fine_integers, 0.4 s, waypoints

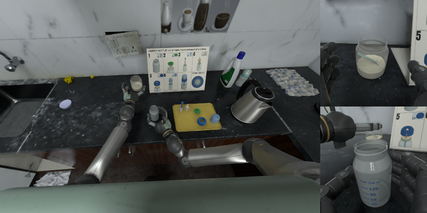R 528 15 60, 90 43 -9, 43 -90 0, 52, tips 0 -37 145, 23 32 146, 0 34 147, -23 34 147. L 721 150 95, 99 -5 -13, -5 -100 -1, 112, tips 0 66 145, 23 -64 147, 0 -63 147, -23 -64 147. Base. Head -2 54. Camera 127 -3 675, 59 -2 -81, -4 -100 0
52824,1490,5974,-20639,-4674,-18895,5237,0,-3656,14482,2303,3191,14646,0,3351,14655,-2303,3363,14652,72094,14975,9460,23403,-720,20493,11198,0,6628,14520,2303,-6400,14697,0,-6340,14699,-2303,-6401,14657,0,0,0,-395,9380

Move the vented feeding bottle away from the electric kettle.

52803,1482,5985,-20641,-4673,-18895,3746,0,-3256,14482,2303,2991,14646,0,3051,14656,-2303,3163,14652,73761,14905,8000,23400,-715,20491,10770,0,6228,14520,2303,-6100,14697,0,-6140,14699,-2303,-6101,14657,-1,4,2,-398,9377
